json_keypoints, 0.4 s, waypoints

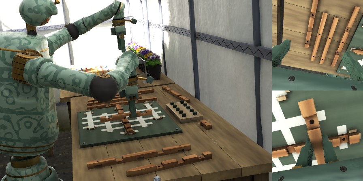R 466 -157 54, 0 0 -100, 0 -100 0, 21. L 516 386 251, 0 0 -100, 1 -100 0, 110. Base. Camera 258 -1737 515, 14 96 -23, 98 -17 -10
{"right": {"points": [465.7, -156.8, 173.7, 466.1, -136.8, 53.6, 466.1, -177.7, 53.7]}, "left": {"points": [515.9, 386.1, 371.2, 516.7, 321.3, 251.0, 516.0, 451.3, 251.3]}, "base": [0.0, 0.0, 0.000]}

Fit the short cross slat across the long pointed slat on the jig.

{"right": {"points": [466.9, -158.4, 173.0, 467.1, -148.5, 53.0, 467.1, -168.5, 53.0]}, "left": {"points": [517.1, 384.0, 371.3, 517.9, 319.5, 251.1, 517.2, 449.5, 251.6]}, "base": [-2.9, 6.7, -0.009]}
